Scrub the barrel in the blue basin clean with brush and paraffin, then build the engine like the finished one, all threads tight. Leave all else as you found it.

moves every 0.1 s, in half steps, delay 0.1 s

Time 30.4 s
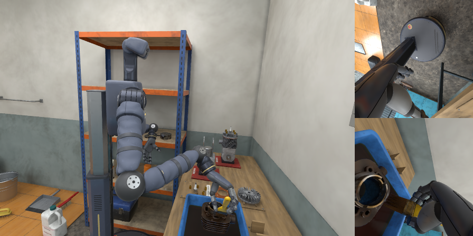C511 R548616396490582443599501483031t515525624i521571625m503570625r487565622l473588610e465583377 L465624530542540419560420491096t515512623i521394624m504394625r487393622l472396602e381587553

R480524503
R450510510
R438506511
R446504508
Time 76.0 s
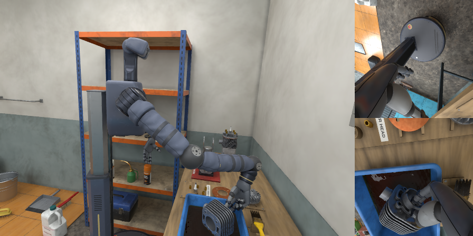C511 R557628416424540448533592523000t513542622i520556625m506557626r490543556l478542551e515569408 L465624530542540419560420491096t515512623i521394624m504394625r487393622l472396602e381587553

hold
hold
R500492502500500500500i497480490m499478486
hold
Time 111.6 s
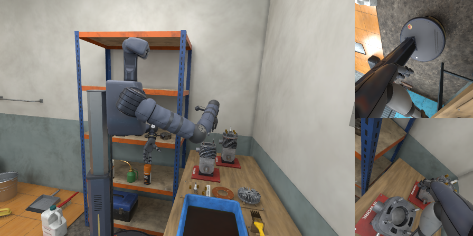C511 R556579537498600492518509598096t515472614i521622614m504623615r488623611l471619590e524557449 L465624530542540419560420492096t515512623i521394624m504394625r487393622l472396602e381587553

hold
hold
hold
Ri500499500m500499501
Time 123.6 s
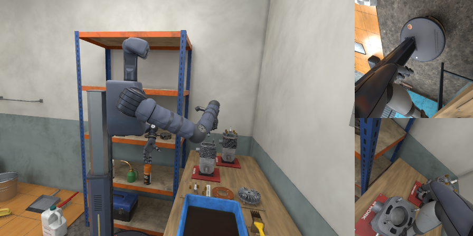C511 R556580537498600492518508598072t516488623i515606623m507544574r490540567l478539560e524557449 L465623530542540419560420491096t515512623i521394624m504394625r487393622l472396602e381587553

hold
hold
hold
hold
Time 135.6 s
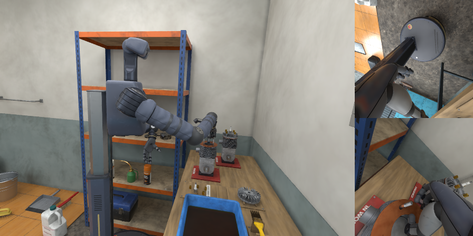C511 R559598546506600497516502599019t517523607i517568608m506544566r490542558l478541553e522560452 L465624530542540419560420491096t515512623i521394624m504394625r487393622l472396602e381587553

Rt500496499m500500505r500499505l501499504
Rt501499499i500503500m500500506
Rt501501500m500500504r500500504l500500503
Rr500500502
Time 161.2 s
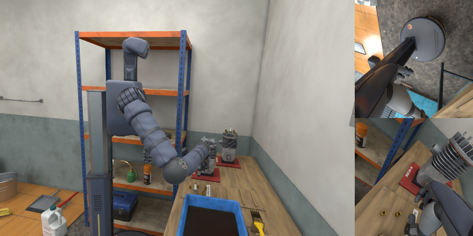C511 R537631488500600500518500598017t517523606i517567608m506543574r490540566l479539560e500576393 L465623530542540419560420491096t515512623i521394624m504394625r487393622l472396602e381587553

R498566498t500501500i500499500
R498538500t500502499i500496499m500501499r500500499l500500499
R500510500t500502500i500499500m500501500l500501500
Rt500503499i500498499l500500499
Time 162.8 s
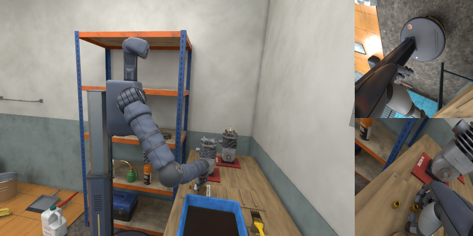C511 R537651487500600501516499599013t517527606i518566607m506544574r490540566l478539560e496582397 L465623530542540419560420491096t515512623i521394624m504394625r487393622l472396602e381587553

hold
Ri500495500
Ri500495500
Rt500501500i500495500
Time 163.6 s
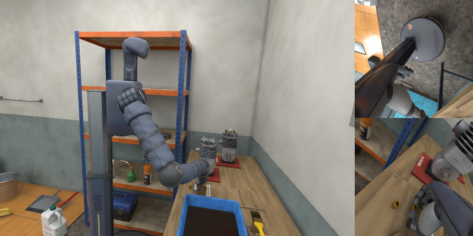C511 R537651487500600501516499599003t518533607i519557609m506544574r490540566l478539560e496582397 L465623530542540419560420491096t515512623i521394624m504394625r487393622l472396602e381587553

Rt501508495i502492494m500500497l501500497
Rt501508496m500500497r500500497
Rt500509496i501490495m500500497r500500497l501500497
Rm500500497r500500497
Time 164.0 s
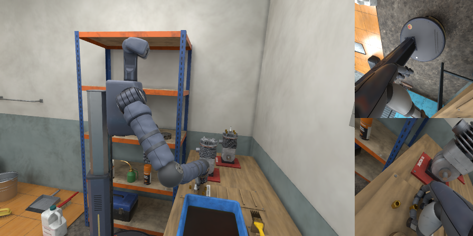C511 R537651487500600501516499599002t518534606i520557608m506544571r490540563l479539557e496582397 L465624530542540419560420491096t515512623i521394624m504394625r487393622l472396602e381587553

Rt501509496m500500497r500500497l501500498
Rm500500497r500501497l500500498
R500480500
R500444500m500500497r500501497l500500498
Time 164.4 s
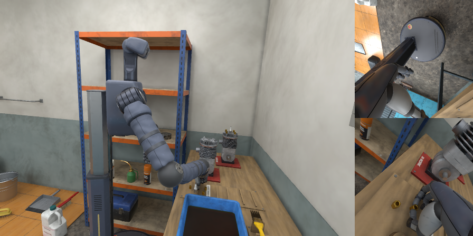C511 R536651487500600501516499599002t518534606i518557608m506544567r490540559l479539554e496582397 L465624530542540419560420491096t515512623i521394624m504394625r487393622l472396602e381587553

R502418502
R502410502500498500500m500500497r500501498l500501498
R502406506500494502500
R507406512498490502500
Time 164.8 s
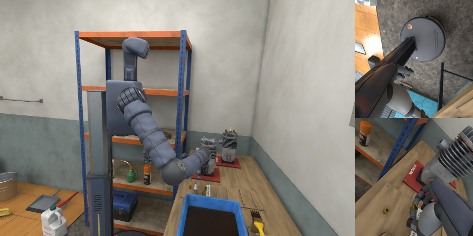C511 R537633488500600501515499599002t518534606i518557608m506544563r490541557l478540552e499578393 L465623529542540419560420491096t515512623i521394624m504394625r487393622l472396602e381587553

R511402518498486500500m500501499r499502499l500501499
R513398521500484500500
R513398523500482502500
R513398523500482502500e551458526
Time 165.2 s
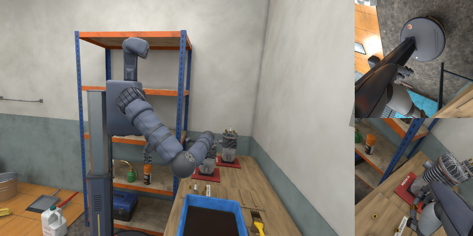C511 R539611491500600500504500600003t518534606i518557608m506545562r490543556l478541551e507571395 L465624530542540419560420491096t515512623i521394624m504394625r487393622l472396602e381587553

R517404525500482500500
R521414531500482500500
R526426541500484500500
R530438549500486502500
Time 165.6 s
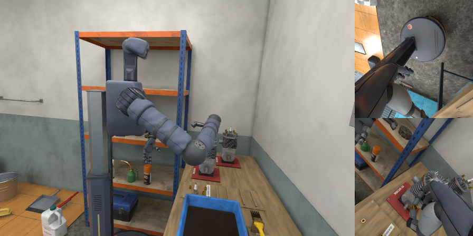C511 R543591498500600500490500600003t518534606i518557608m506545562r490543556l478541551e517562402 L465623529542540419560420491096t515512623i521394624m504394625r487393622l472396602e381587553

R537452558498488502500
R543464568500488500500
R547474574500490498500
R551484580500490498500
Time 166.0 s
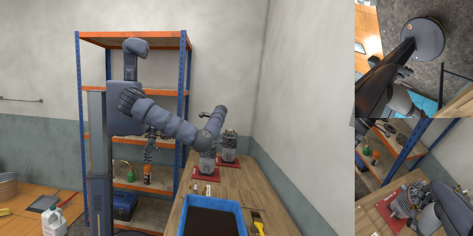C511 R552581511499600500480500598003t518534606i518557608m506545562r490543556l478541551e526556418 L465623530542540419560420491096t515512623i521394624m504394625r487393622l472396602e381587553

R549492580500492500500
R545494576500492500500
R539500568500494498500
R529510561
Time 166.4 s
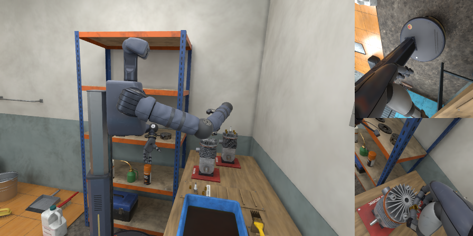C511 R562579529499600499474501596003t518534606i518557608m506545562r490543556l478541551e529548440 L465624530542540419560420491096t515512623i521394624m504394625r487393622l472396602e381587553

R518518555502498498500e493476564
R512522550e492474554
R509518534e494480538
R505508516
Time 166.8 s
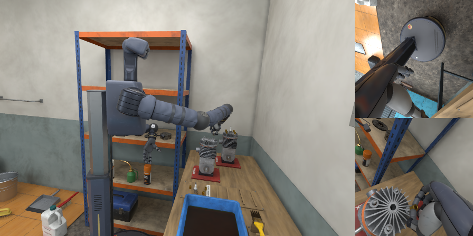C511 R566583540499600499472500596003t518534606i518557608m506545562r490543556l478541551e528542456 L465624530542540419560420491096t515512623i521394624m504394625r487393622l472396602e381587553

hold
hold
hold
hold
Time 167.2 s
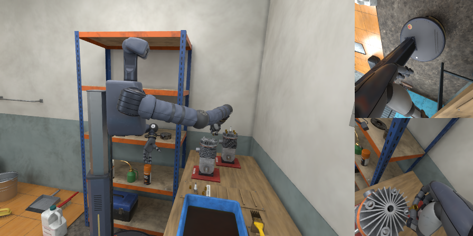C511 R566584541500600500472500596003t518534606i518557608m506545562r490543556l478541551e527541458 L465624529542540419560420491096t515512623i521394624m504394625r487393622l472396602e381587553

hold
R500502498
hold
hold
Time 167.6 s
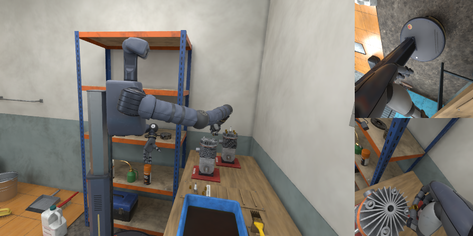C511 R566584541500600500472500596003t518534606i518557608m506545562r490543556l478541551e527541458 L465624530542540419560420492096t515512623i521394624m504394625r487393622l472396602e381587553

hold
hold
R500508502500502500500
R500516502
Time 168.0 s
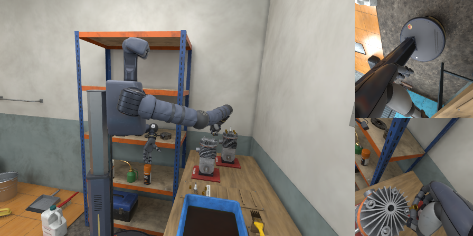C511 R566584541500600500473500596003t518534606i518557608m506545562r490543556l478541551e527541458 L465624530542540419560420491096t515512623i521394624m504394625r487393622l472396602e381587553

R500518500e500500496
R500514500e502494494
R500510498e502496494
R500510500e500498496
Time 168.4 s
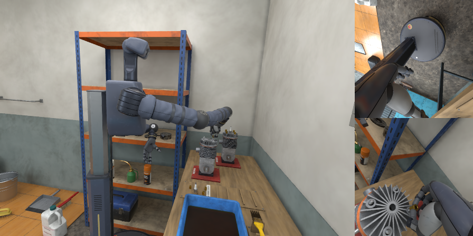C511 R566588541500600500473500596003t518534606i518557608m506545562r490543556l478541551e528541457 L465624530542540419560420491096t515512623i521394624m504394625r487393622l472396602e381587553

R500506500
hold
hold
R502502500500534498500t499508496l500501500e510504460
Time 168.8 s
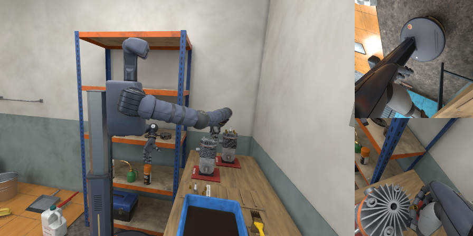C511 R566589541500600500473500596003t518533607i518557608m506545562r490543556l478541551e528541457 L465623530542540419560420491096t515512623i521394624m504394625r487393622l472396602e381587553

R502502500500568498500i502491495
R500502498500580500500t499508496i502492495
R500502500500580502500t499507496e504510458
R500502500500580500500
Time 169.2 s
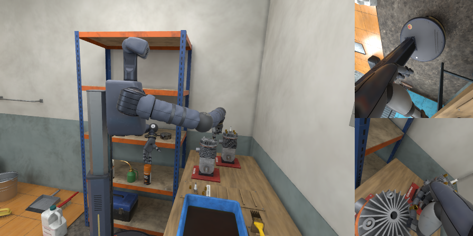C511 R566589541500600499521501598003t517533607i519557608m506545562r490543556l478542551e530542446 L465623529542540419560420491096t515512623i521394624m504394625r487393622l472396602e381587553

R498500500500584500500i501492496
R498502500500588500500
R498502502500592500500i501492496
R498502502500600500500
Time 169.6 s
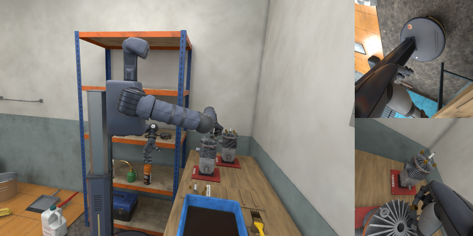C511 R566589541500600500569500572003t517534606i519557608m506545562r490543556l478542551e530543444 L465623529542540419560420491096t515512623i521394624m504394625r487393622l472396602e381587553

R498502502498606500500e483486579
R498502502498610500500e480464595
R498500502498598500500t501504498i500495497
R498500502498556500500t500501500i500499500
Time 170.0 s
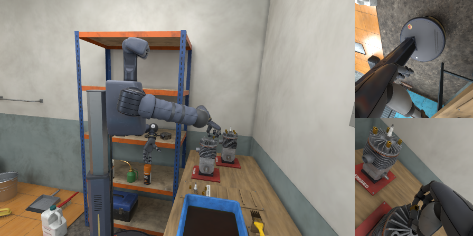C511 R566589540501600501600500493003t516534606i519557608m506545562r490543556l478542551e527540459 L465624529542540419560420491096t515512623i521394624m504394625r487393622l472396602e381587553

R498500502498504502500t500499500i500501500
R500500500498448502500t501497501i501502500
R502502498498410502500t501496500i500503499e531498419
R502502498500394500500t500495500i500504500
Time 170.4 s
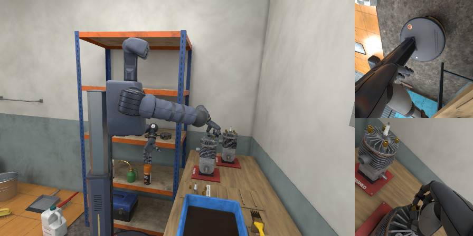C511 R566589541500600500600500505006t516532607i519559608m506545562r490543556l478542551e526540462 L465624530542540419560420492096t515512623i521394624m504394625r487393622l472396602e381587553

R500498498500394500500t500498500i499505500m500499504r500498504l501498502
R500498500500400500500t501500500i499503500m500498507r500499504l500499502e513494439
R500498502500408502500m500499509r500498507l500499504e510482464
R502498502500416502500l501499503
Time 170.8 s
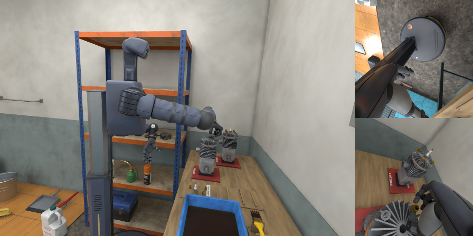C511 R566589541500600499568500573010t517529607i518564608m506543568r490542559l478541553e531539445 L465623529542540419560420491096t515512623i521394624m504394625r487393622l472396602e381587553

R502498502502420500500m500500504r500500503l502498504
R502500500502422500500t500504500i500496500m500500503r500500504l501499505
R500500500502420502500t500505500i500495500
R500500502500420502500t500503500
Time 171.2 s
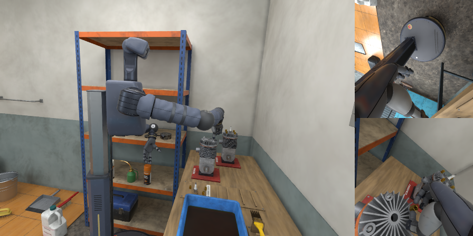C511 R566589541500600499515501599007t517531607i518562608m506543574r490541565l479539558e531539445 L465623529542540419560420491096t515512623i521394624m504394625r487393622l472396602e381587553

R500500502500430500500t500501499i500499499r500500499e487488565
R498500504500458498500t501503497i501498497m500500498r500500497l500500498
R500498502500494498500t501505497i501496497m500500497l501500497
R500498498500536500500m500500497r500500497
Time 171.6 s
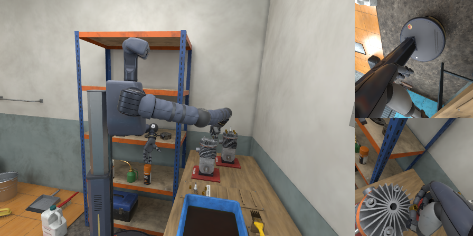C511 R566589541500600499475501597004t518532606i519559606m506543573r490541564l478539558e529539456 L465624530542540419560420492096t515512623i521394624m504394625r487393622l472396602e381587553

R498498498500566500500t500507497i500495499m500500497r500500497l501501497
R498498498500576500500m500500497r500500497
R496500500500576500500t501507497i501495498m500500497r500500497l500500498
R496500500500576498500t501507497i501494498m500500497r500501497l500500498e505492478
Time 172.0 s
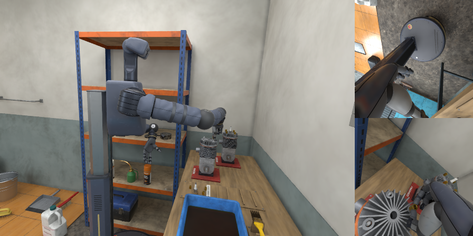C511 R567589541499600499522501598002t517534606i518558607m506543569r490540561l479540555e531538446 L465623529542540419560420491096t515512623i521394624m504394625r487393622l472396602e381587553

R496500502500576498500m500500497l500500498
R496500502500580500500m500500497r500501497l500501498
R496500502500584500500t502506498i501495498m500500497l500501498
R496500504500594498500t502505498i501496498m500501498r500501498
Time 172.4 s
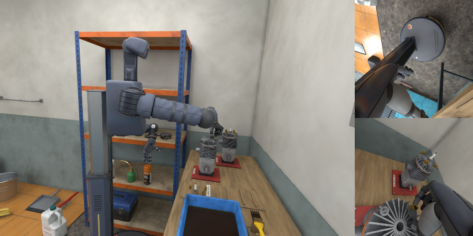C511 R566589540499600500573501569002t517534606i518558607m506543565r490541558l478541552e532537444 L465623529542540419560420491096t515512623i521394624m504394625r487393622l472396602e381587553

R496500504498604498500l500501499e483496575
R498500504498608500500t501504498i500497498m500501499r500501499
R498500504498604500500t501503499i500498499m500501500r500501500
R498500504498568498500t500501500i500499500m500500501r500500501
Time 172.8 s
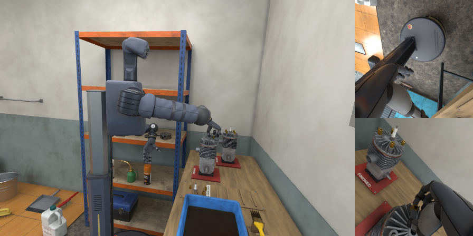C511 R566589540499600501600501498003t517533606i518558607m506544563r490542556l478542551e529537458 L465623529542540419560420491096t515512623i521394624m504394625r487393622l472396602e381587553

R500500502498522498500t500499500i500501500m500499500r500499500l500499500
R502500498498464500500t500498500i500502500m500499500
R502500496498418502500t500496501i500503500e531492425
R500500496498396502500t500496501i500504500
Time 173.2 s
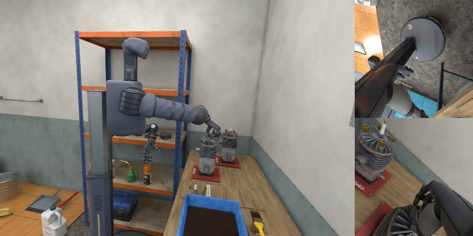C511 R566589541500600500600500499005t517532607i518560608m506544563r490542556l478541551e526537463 L465624530542540419560420492096t515512623i521394624m504394625r487393622l472396602e381587553

R500500498500392500500t500498500m500500502r500500502l501500501
R500500500502400500500i499502500m500500506l501498503e515498431
R500500502502410500500m500499507r500499506l501499505e510488452
R502498502500414500500m500500506r500499504
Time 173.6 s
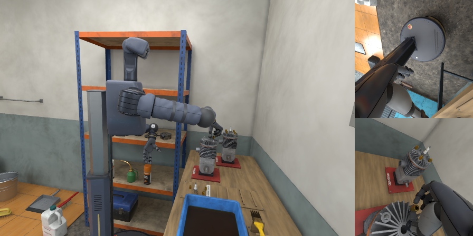C511 R566589541500600499573501568009t517529607i518563608m506543568r490541558l478540553e532536446 L465623530542540419560420491096t515512623i521394624m504394625r487393622l472396602e381587553

R502498500500420500500i500501500m500500505l500500502
R502498500502424500500m500500502r500500502l500500502
R502500500502424500500t501505499i501495500m500500502r500500504l500500504
R500502502500424500500
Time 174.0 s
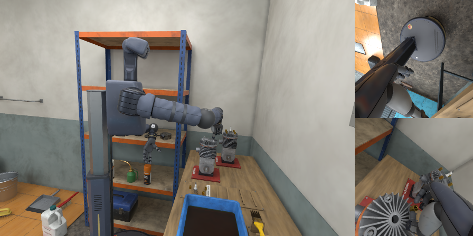C511 R566589541500600499522501598009t517529607i518564608m506543573r490540563l478539557e532537444 L465623529542540419560420491096t515512623i521394624m504394625r487393622l472396602e381587553

R500502502500422500500
R498500502500442500500t500500499i500500499l501500500
R496500502500472500500t500502498i500499498m500500498r500500498l501500498e495486528
R500498500500512500500t500505497i500496497m500500497r500500497
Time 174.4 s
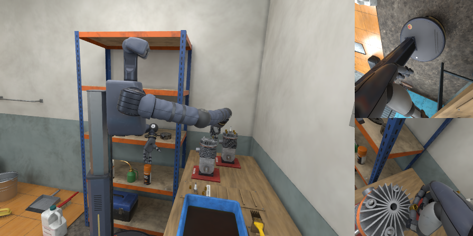C511 R566589541500600500477500597004t518532606i519560608m506543574r490540566l479539560e529539455 L465624530542540419560420491096t515512623i521394624m504394625r487393622l472396602e381587553

R502498498500552498500m500500497l501500497
R498498500500572500500t501507498i501495499m500500497r500500497
R498498500500576500500m500500497r500500497l500500498
R496500500500574500500m500500497r500500497l500500498e507488466
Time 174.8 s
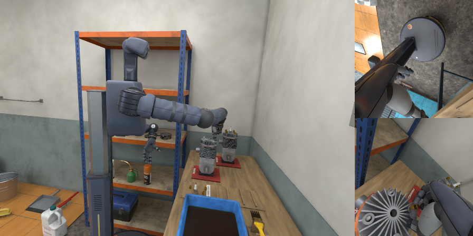C511 R567589541500600499513501599002t517533606i519558607m506543570r490540562l479539556e531537447 L465623529542540419560420491096t515512623i521394624m504394625r487393622l472396602e381587553

R496500502500572500500t501507497i501495498m500500497r500500497l500500498e499510484
R496500502500576500500m500500497l500501498
R498500502500582498500m500500497r500501497l500501498
R498500504500586498500l500501498
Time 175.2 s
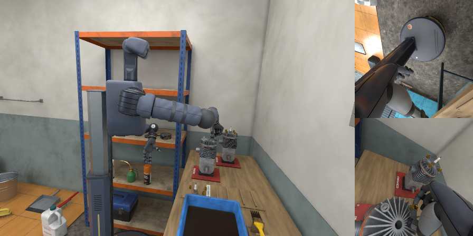C511 R566589540499600500565501576002t517534606i519558607m506543566r491540559l479540554e532537443 L465623529542540419560420491096t515512623i521394624m504394625r487393622l472396602e381587553

R496500504498596498500t501506498i500496498m500501498r499501498l500501498
R496500504498606500500r499501499
R498500504498610500500t502505498m500501499l500501499
R498500504498596498500t501503499i500497499
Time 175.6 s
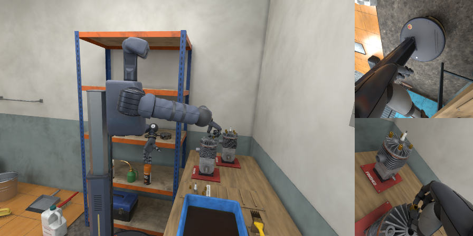C511 R566589540499600501599501512003t516534607i518558607m506544563r490542556l478541552e530537454 L465623529542540419560420491096t515512623i521394624m504394625r487393622l472396602e381587553

R498500504498556498500t500501500i500499500
R500500502498506498500t500499500i500501500m500499501r500499500l500499501
R502502498498448500500t500497500i500502499e522492453
R502502496498408500500t500496501i500504500
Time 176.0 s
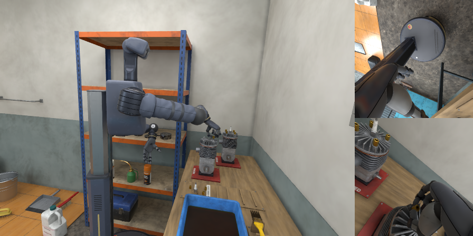C511 R566589542500600500599500487004t516533607i518559608m506544564r490541556l478541552e525538465 L465624530542540419560420492096t515512623i521394624m504394625r487393622l472396602e381587553

R502498496500394500500t500497500
R502498498500394502500i499503500m500500503r500500502l501500502
R502500500500402500500t501499499m500500506r500501505l501498503e513492439
R500498504502412500500m500500506r500499505l501498503
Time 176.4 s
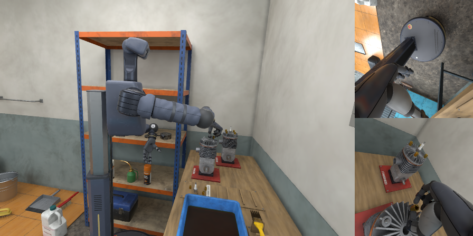C511 R566589541500600499580501560009t516530607i518563607m506543566r490541558l478541553e531538448 L465623529542540419560420491096t515512623i521394624m504394625r487393622l472396602e381587553

R500498502502418500500t501500500m500500506r500500503l501498503e505496480
R502500500502422500500m500500504r500500502l501499503
R504498500502424500500t500501500i500499500m500500503r500500504l500500504
R500500500500424502500t500505500i500496500
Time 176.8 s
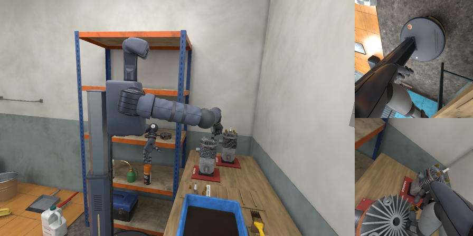C511 R566589541500600500531500595009t517530606i518564607m506543573r490541563l479538557e532537443 L465623529542540419560420491096t515512623i521394624m504394625r487393622l472396602e381587553

R500500502500424500500
R500500502500426500500t500501500i500501500r500500501e485496567
R498500502500450500500t500501498i500500499m500500499r500500499l500501499
R498500500t501503497i501497498m500500497r500500497l501501498e497488516
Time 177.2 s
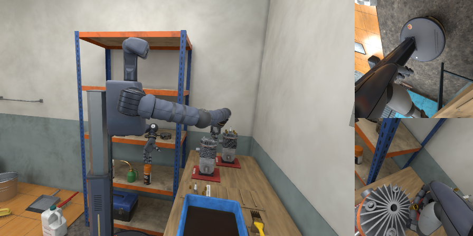C511 R566589541500600500478500597006t517532607i518562607m507543574r490540566l478539560e529539453 L465623529542540419560420491096t515512623i521394624m504394625r487393622l472396602e381587553

R498502498500496500500t501506497i501494498l501501497e500494500
Rm500500497r500500497e500496500
Rt500506498i500496499m500500497r500500497l501500498
Ri501495498m500500497r500500497l500500498
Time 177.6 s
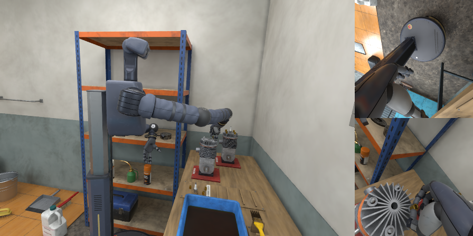C511 R566589541500600500474500596002t518534605i518559606m507543570r490540562l479540557e529537456 L465623529542540419560420491096t515512623i521394624m504394625r487393622l472396602e381587553

R498498500500504498500t501506498m500500497r500500497l500500498
R500500500498530498500m500500497r500501497l500500498
R500500500498560500500t501507497i501495498m500500497l500501498
R498500498500574500500m500500497r500501498l500501498
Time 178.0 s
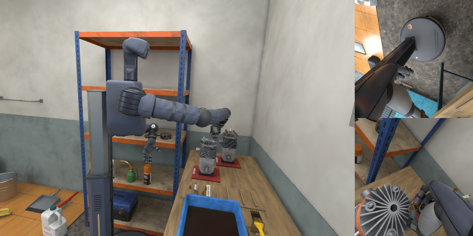C511 R566589541500600499489501599002t518534606i519558606m507543566r490541559l479540554e530537452 L465624530542540419560420492096t515512623i521394624m504394625r487393622l472396602e381587553

R498500500502574500500m500501498l500501498
R496500500502572500500
R496500500500574500500m500501499r499501499l500501499e502502492
R496502502498582500500e492532510
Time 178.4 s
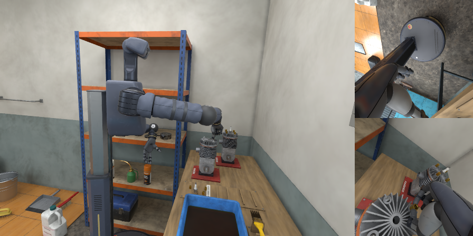C511 R566589540500600500543500590002t517534606i519559607m507544564r490541557l478541552e533533443 L465624529542540419560420491096t515512623i521394624m504394625r487393622l472396602e381587553

R496500502498588500500
R498500502500596498500
R500500502500604498500t501505498r500501499
R498500502498608500500e476500589
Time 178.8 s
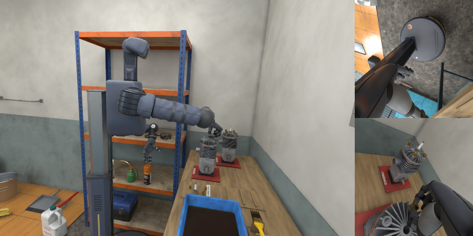C511 R566589540500600501591500542002t517535605i519559607m507545563r490542556l478542551e531537448 L465623529542540419560420491096t515512623i521394624m504394625r487393622l472396602e381587553

R500498502498608500500
R498498502498578498500t500502499i500498499
Rt500500499i500501500r500499500
R500500500498476500500t500498500i500502500
